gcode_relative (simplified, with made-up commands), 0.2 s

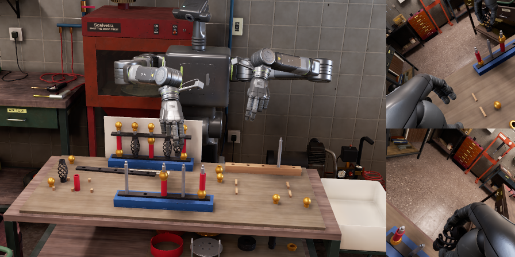R 679 -21 1132, 4 6 -100, 98 17 5, 28, tips 15 24 124, 24 67 125, 6 66 125, -11 43 56, -22 42 51. L 430 222 1154, 1 -13 -99, -100 0 -1, 41, tips 15 -19 125, 24 -75 126, 6 -75 126, -10 -40 66, -21 -40 59. Base. Camera 2189 118 1755, -93 -6 -35, -7 100 3

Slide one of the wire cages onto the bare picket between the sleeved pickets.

T1 G91 G1 X1.9 Y3.7 Z-5.6 A0.0 B0.0 C0.0 S13.2
T2 G91 G1 X-15.3 Y17.1 Z-10.1 A-0.4 B0.0 C0.3 S40.8
